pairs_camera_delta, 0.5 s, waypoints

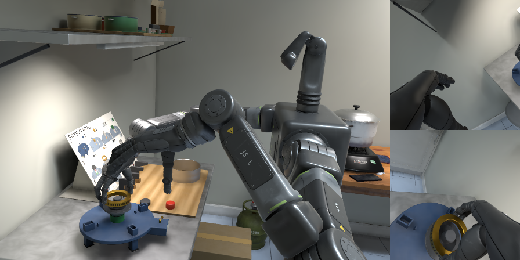R -251 210 1046, -5 96 28, -76 14 -64, 81, tips 15 -1 125, 24 95 125, 6 95 125, -11 43 56, -22 42 51. L -111 98 675, -35 89 31, 93 38 -5, 96, tips 15 12 123, 21 -106 124, 4 -106 125, -13 -107 122, -28 -104 102. Base. Camera 1510, 5 -96 -28

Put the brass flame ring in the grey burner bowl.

R: position x=+0 y=+5 z=+1 rotation rx=-0.1 ry=-0.4 rz=+0.1 grip=-15 thumb thumb_x=+2 thumb_y=+31 thumb_z=-1 index index_x=-1 index_y=-16 index_z=+1 middle middle_x=+0 middle_y=-15 middle_z=-1 ring ring_x=+0 ring_y=+0 ring_z=+0 little little_x=+1 little_y=-1 little_z=+1 | L: position x=+0 y=+0 z=+1 rotation rx=+0.0 ry=+0.0 rz=+0.1 | base forward=+0 left=+0 turn_left=+0.0
